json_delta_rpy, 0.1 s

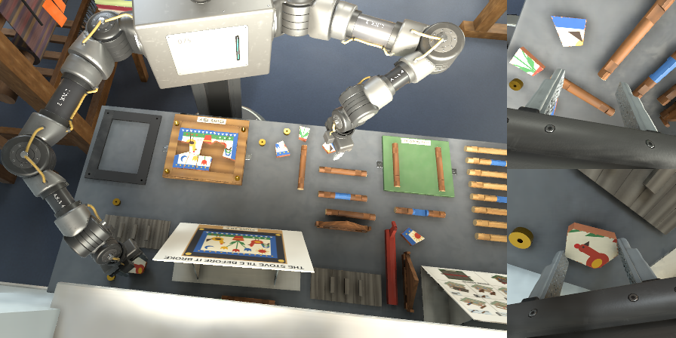R 631 -349 36, 18 11 -98, -51 86 0, 64. L 365 356 122, 0 0 -100, 99 12 0, 67. Base. Camera 788 3 1179, -34 7 -94, 17 99 1

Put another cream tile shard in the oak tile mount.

{"right": {"position": {"x": -16.0, "y": 8.8, "z": 14.0}, "rotation": {"roll": 0.0, "pitch": -0.1, "yaw": 2.1}, "grip": 0.51}}
